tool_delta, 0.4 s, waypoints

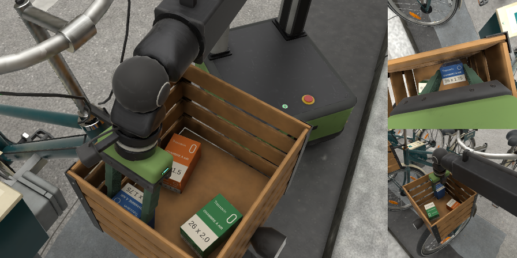R -103 647 316, -15 97 -19, -82 -1 57, 62. Camera 1469, 1 81 59, 100 -1 0

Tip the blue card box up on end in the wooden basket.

R509500502500501500499
